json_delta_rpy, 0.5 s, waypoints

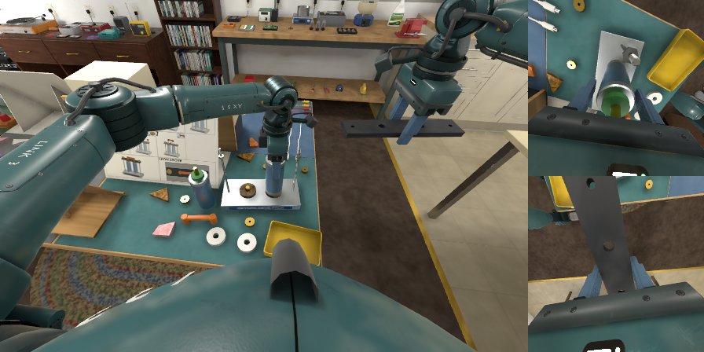R 507 -246 1104, 0 -1 -100, 99 11 0, 47. L 519 18 957, 0 0 -100, -99 -11 0, 68. Base. Head 6 49. Camera 107 8 1379, 66 7 -75, 10 -99 0

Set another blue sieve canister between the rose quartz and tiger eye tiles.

{"right": {"position": {"x": -0.1, "y": 0.1, "z": 0.6}, "grip": 0.32}, "left": {"position": {"x": 0.2, "y": 0.0, "z": 5.9}, "grip": 0.38}, "base": {"forward": -0.1, "left": -0.1, "turn_left": 0.0}}
